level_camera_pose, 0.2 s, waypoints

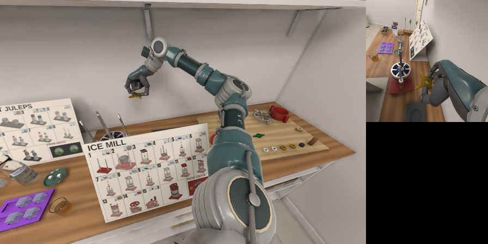R -205 270 497, -11 94 -33, -97 -3 24, 16, tips 17 26 106, 17 67 108, 6 45 62, -10 43 56, -22 42 51. Base. Head -60 40. Camera 565, 0 65 76, 100 0 0
R449568374489594467403497524016t500500500i500500500m500500500r500500500l500500500 B500500500 E500500

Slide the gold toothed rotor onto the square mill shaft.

R443561368496594466400498508001t500503498i501494498
